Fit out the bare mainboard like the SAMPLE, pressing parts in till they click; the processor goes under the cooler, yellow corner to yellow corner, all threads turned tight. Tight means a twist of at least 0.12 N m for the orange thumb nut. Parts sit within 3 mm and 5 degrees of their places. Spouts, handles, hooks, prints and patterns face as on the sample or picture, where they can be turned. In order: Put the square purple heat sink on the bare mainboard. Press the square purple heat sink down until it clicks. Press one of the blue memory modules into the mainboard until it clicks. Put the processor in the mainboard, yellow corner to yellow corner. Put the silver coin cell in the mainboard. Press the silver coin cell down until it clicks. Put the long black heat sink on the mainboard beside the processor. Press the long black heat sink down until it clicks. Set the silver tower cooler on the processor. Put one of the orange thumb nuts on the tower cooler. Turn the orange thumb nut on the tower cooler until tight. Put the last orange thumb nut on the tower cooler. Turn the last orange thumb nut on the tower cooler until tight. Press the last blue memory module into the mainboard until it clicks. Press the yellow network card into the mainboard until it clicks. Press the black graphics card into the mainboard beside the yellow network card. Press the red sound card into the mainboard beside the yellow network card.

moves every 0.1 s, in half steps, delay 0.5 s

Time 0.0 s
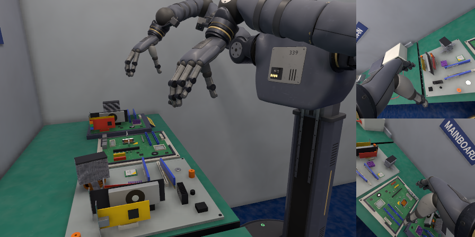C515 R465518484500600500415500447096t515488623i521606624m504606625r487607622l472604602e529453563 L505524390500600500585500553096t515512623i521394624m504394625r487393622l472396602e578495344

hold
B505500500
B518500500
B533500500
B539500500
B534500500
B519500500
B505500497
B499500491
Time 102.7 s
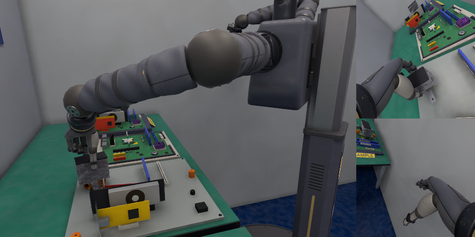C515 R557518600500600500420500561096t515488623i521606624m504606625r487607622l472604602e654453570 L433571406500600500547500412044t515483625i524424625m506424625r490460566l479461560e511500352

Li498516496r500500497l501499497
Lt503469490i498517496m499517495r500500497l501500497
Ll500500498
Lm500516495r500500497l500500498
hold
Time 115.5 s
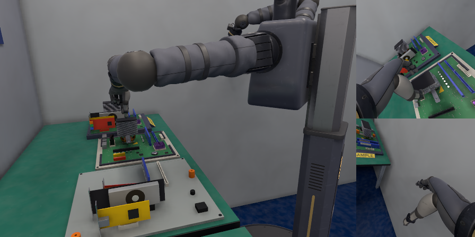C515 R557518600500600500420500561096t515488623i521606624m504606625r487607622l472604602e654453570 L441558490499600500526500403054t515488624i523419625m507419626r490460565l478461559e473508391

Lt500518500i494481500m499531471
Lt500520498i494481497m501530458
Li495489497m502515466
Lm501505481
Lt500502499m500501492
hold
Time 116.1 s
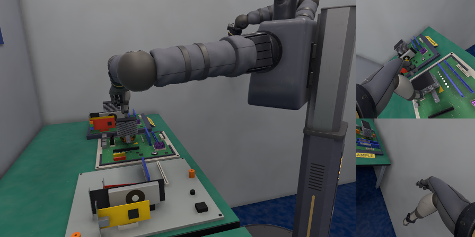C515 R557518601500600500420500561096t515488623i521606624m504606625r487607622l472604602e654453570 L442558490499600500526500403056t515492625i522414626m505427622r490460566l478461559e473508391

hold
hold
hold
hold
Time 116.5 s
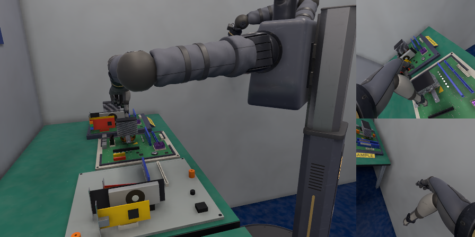C515 R557518600500600500420500561096t515488623i521606624m504606625r487607622l472604602e654453570 L442558490499600500526500403070t515511623i516397625m506455578r490460566l478461559e473508391

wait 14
L499486486t500494502i499502501
L500474468t500483502i499511501
L499480438500496500500t500484501i500512501
L501494410500492500500t500489500i500512500
L502504394500488500500t500491500i500510500
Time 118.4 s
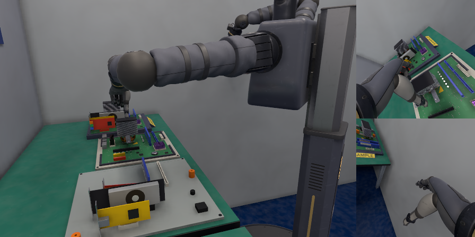C515 R557518601500600500420500561096t515488623i521606624m504606625r487607622l472604602e654453570 L442558490499600500526500403071t515512623i515396624m506456574r490460566l478461559e473508391

L502506392500484500500t500487500i500511500
L502504392500480500500t500488500i500511500
L502504392498480498500t500490500i500511500
L500504392498480498500t500492500
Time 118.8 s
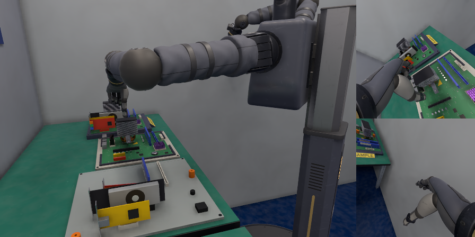C515 R557518601500600500420500561096t515488623i521606624m504606625r487607622l472604602e654453570 L441555480499600500528500404049t515496625i515408626m506456574r490460566l478461559e476506385

L500506390500480500500t501492498i501511498m500500499r500500499
L502506390500480500500t500499500i500504500m501500500r500500501e577486448
L500504390500478500500t501495499i501507499m500500499r500499500
L500504392500478500500t502480494i503520494m500500498r500499498l501500498
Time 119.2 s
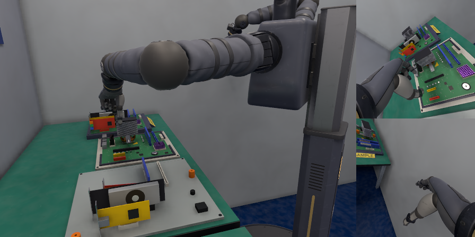C515 R557518600500600500420500561096t515488623i521606624m504606625r487607622l472604602e654453570 L442556456499600500540501409029t515483625i515422626m506456574r490460566l478461559e490503367

L502506390498480498500t500496499i500504499m499500500r500500499l501500500
L500506392500480498500t499507502i498492502r500501501
L500506392500480500500m500500502e559498481
L500504390498480500500r500500501l500500501
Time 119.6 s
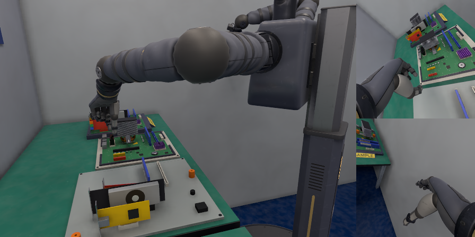C515 R557518600500600500420500561096t515488623i521606624m504606625r487607622l472604602e654452570 L442557431499600500554501416017t515476624i515431625m507457574r490460566l478461559e506499355

L500504390500480500500
L500504392500480500500i500499500
L502506392498478500500
L502508390498478500500
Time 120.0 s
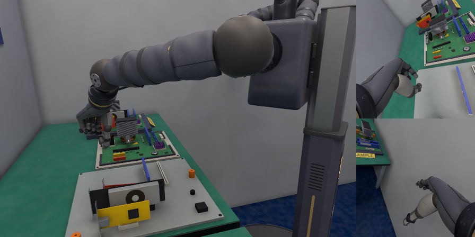C515 R557518601500600500420500561096t515488623i521606624m504606625r487607622l472604602e654452570 L441558407500600500567501426012t515472624i515435625m506456574r490460566l479461559e521496348

L500512392500482500500
L499528398500486500500
L501546408500488500500
L499562434
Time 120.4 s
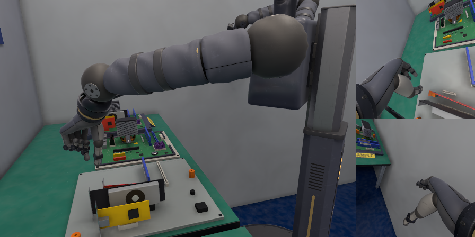C515 R557518600500600500420500561096t515488623i521606624m504606625r487607622l472604602e654452570 L441559382500600500578500437017t515476625i515431625m506456575r490460566l479461560e533496345

L500570460498498500500
L499560482
L500542496
L500520500
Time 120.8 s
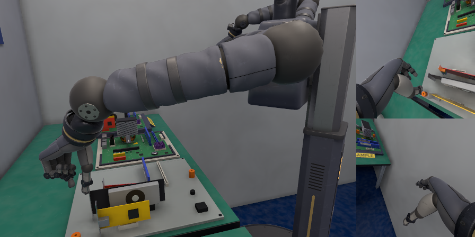C515 R557518600500600500420500561096t515488623i521606624m504606625r487607622l472604602e654452570 L442564359500600500586500448018t515476625i515431625m506456575r490460566l479461560e538499344

hold
L500500502
hold
hold
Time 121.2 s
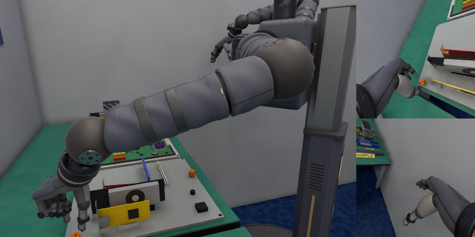C515 R557518600500600500420500561096t515488623i521606624m504606625r487607622l472604602e654452570 L441578351500600500587500450018t515476625i515431625m506456575r490460566l479461560e536505345

hold
hold
L500514500
L498530498502500498500
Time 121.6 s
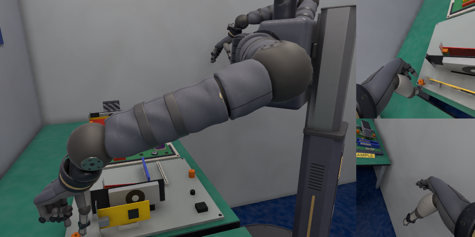C515 R557518600500600500420500561096t515488623i521606624m504606625r487607622l472604602e654452570 L441579351500600500587500450018t515476625i515431625m506456575r490460566l479461560e535506345

L498530498
L498524500
L500514500
hold
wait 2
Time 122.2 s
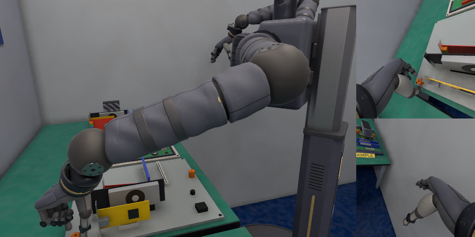C515 R558518601500600500420500561096t515488623i521606624m504606625r487607622l472604602e654452570 L441583351500600500587500450018t515476625i515431625m506456575r490460566l479461560e534507345

hold
hold
hold
L500500500
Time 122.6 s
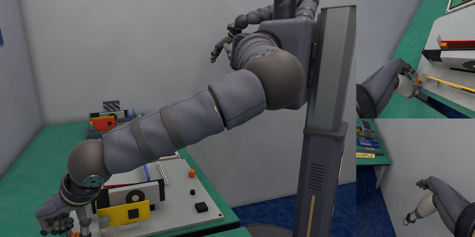C515 R557518600500600500420500561096t515488623i521606624m504606625r487607622l472604602e654452570 L441586351501600501587500450018t515476625i515431625m506456575r490460566l479461560e533509345

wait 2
Lt500494500i500504500
Li500505500
Lt500494500i500505500
Lt500495500i500505500
Lt500495500i500505500
Lt500495500i500505500
Lt500498499i500503499
Lt501493498i501507498m500500498r500500498l500500499
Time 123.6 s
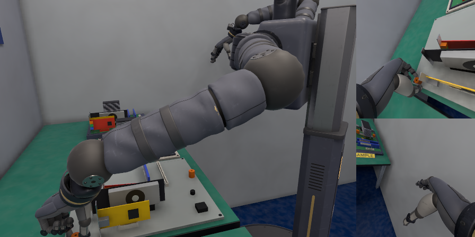C515 R557518600500600500420500561096t515488623i521606624m504606625r487607622l472604602e654452570 L441586351501600501587500450012t515472625i515434625m506457574r490460566l479461560e533509345

Lt501488496i502511496m500500497r500500497l500500497
Lt501486496i502512496m500500497r500500497l501500497
Li502513496m500500497r500500497
Lt501486496m500500497r500500497l501499497
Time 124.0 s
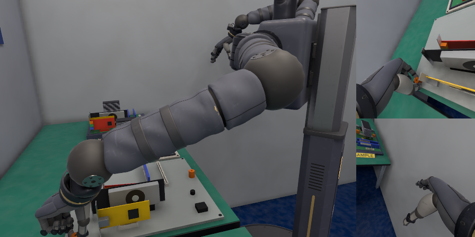C515 R557518600500600500420500561096t515488623i521606624m504606625r487607622l472604602e654452570 L441586351501600501587500450005t515468625i515438626m506457574r490460566l479461560e533509345

Lm500500497r500500497
Lm500500497r500500497l500500498
Lm500500497r500500497l500500498
L500496500
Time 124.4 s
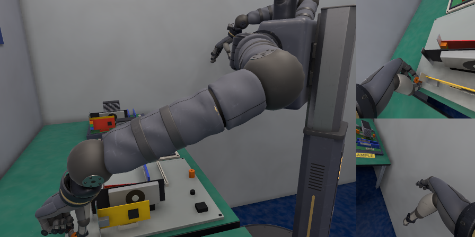C515 R557518600500600500420500561096t515488623i521606624m504606625r487607622l472604602e654452570 L441586351501600501587500450004t515467624i516440625m506456572r490460564l479461557e533509345

L500478500t502487496m500500497r500499498l500499498
L500456504
L501432514500498500500
L503418528m500499498r499499499l500499499
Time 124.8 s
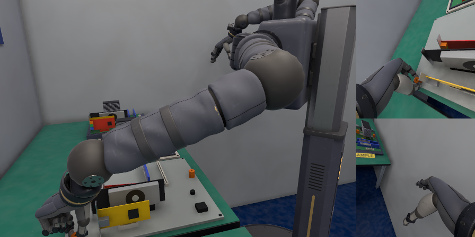C515 R557518600500600500420500561096t515488623i521606624m504606625r487607622l472604602e654452570 L441586351501600501587500450004t515466625i515439626m506456568r490460560l479460554e533509345

L501420552500496500500
L502432578500490500500
L503456596500484500500r500498499e506454502
L502478608500482500500
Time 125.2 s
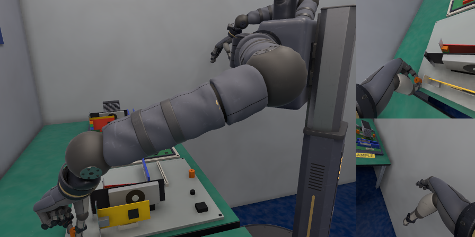C515 R557518600500600500420500561096t515488623i521606624m504606625r487607622l472604602e654452570 L441581351500600500587500450004t515466625i515439626m507456565r491459558l479459552e534507345

L502490612502482500500
L502494612502480500500
L502496612502478500500e457488510
L502496612502480498500e450516507
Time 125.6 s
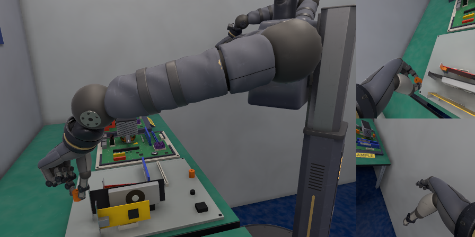C515 R557518600500600500420500561096t515488623i521606624m504606625r487607622l472604602e654452570 L441564363500600500589500454004t515466625i515439626m507455563r490459557l478458551e538497344

L500494610502480500500e437528513
L500496610500478500500e425530518
L502494610500478500500e417538526
L502494610500478500500
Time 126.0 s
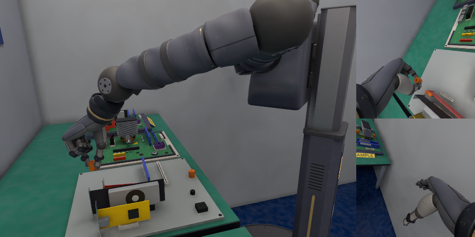C515 R557518600500600500420500561096t515488623i521606624m504606625r487607622l472604602e654453570 L442561387500600500594500467004t515466625i515439626m507455563r490457556l478458551e533486346

L502494612500480500500
L502496612500480500500
L502498610500480500500
L502496610500480500500
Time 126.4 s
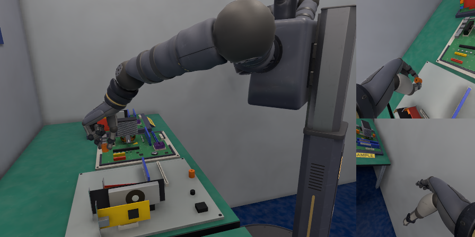C515 R557518600500600500420500561096t515488623i521606624m504606625r487607622l472604602e654452570 L443560412500600500598500481004t515466625i515439626m507455563r490457556l478458551e519491349

L502498612500480500500
L504504610500480500500
L504522606500484500500e434532617
L503542596500490500500e452532604
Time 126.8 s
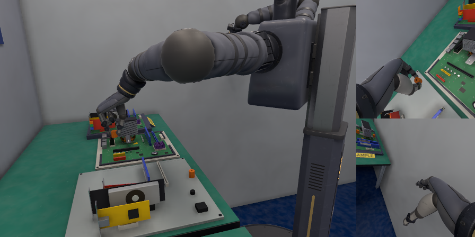C515 R557518600500600500420500561096t515488623i521606624m504606625r487607622l472604602e654452570 L443559437500600500600500497004t515466625i515439626m507455563r490457556l478458551e497501360

L501558566
L502568534500498500500
L501558512
L502540500500500500500
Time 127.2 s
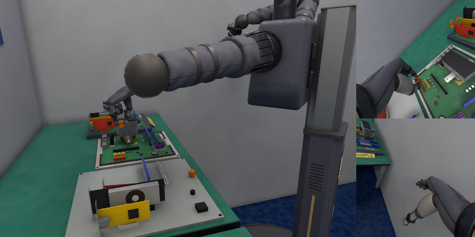C515 R557518600500600500420500561096t515488623i521606624m504606625r487607622l472604602e654452570 L444558461500600500599500513004t515466625i515439626m507455563r490457556l478458551e477511383

L500518498
L500504500
hold
hold
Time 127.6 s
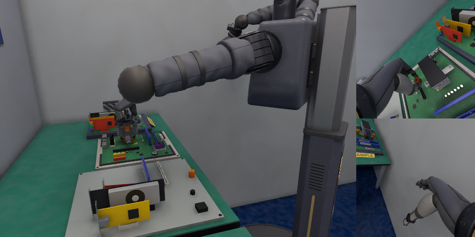C515 R557518601500600500420500561096t515488623i521606624m504606625r487607622l472604602e654452570 L444570477500600500598500518004t515466625i515439626m507455563r490457556l478458551e471518400

hold
hold
hold
L500506500
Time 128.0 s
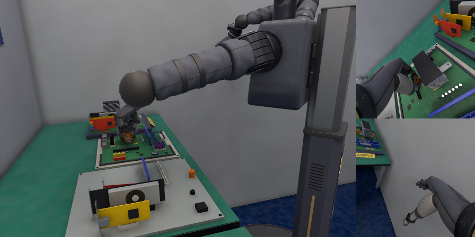C515 R557518601500600500420500561096t515488623i521606624m504606625r487607622l472604602e654452570 L445576477500600500598500518004t515466625i515439626m507455563r490457556l478458551e471520401

L502514500
L502516500500502500500
L500514498
L500514498
L500512500
L500508500
hold
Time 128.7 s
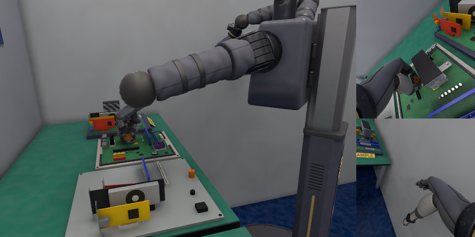C515 R557518601500600500420500561096t515488623i521606624m504606625r487607622l472604602e654452570 L445577477500600500598500518004t515466625i515439626m507455563r490457556l478458551e471521401

hold
hold
Lt500493498i501507498
Lt500499500i500500501
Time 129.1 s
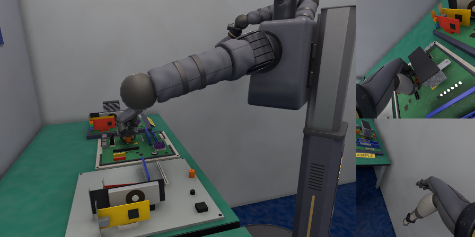C515 R557518601500600500420500561096t515488623i521606624m504606625r487607622l472604602e654452570 L445580477500600500599500517004t515466625i515439626m507455563r490457556l478458551e471522401

Lt500502500i500498500
Lt500503500i500498500
Lt500504500i500497499
Lt500504500i500496500m500500502r500501502l500501501
Li500498500m500499504r500500504l501503503
Lm500500505r500501504l500502505
Lm500502508r500503504
Lr500502504l500500502
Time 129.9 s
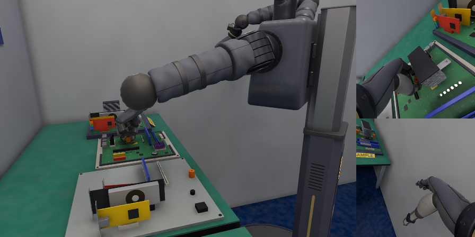C515 R557518601500600500420500561096t515488623i521606624m504606625r487607622l472604602e654452570 L445581477500600500599500517007t515468625i515437626m507455563r490457556l478458551e471522401

L500500500r500501505l501500502
L500502498m499500502r500499503
L502502498r500500502l500500502
Lr500500501l500500502
